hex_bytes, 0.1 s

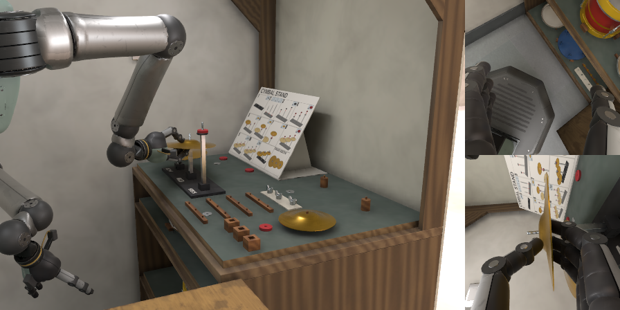R -164 298 1376, 61 5 79, -2 100 -5, 4, tips 0 -8 141, 23 14 146, 0 13 146, -23 14 147. L -444 604 1042, 20 83 52, 96 -6 -27, 126, tips 0 76 145, 23 -74 147, 0 -74 147, -23 -74 147. Base. Camera 1254, 0 24 97, 100 1 0

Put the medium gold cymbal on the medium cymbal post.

800800800800800800C768007C8809800826801800826807800825800800800800800800800000800800800800800800800800800800800800800800800
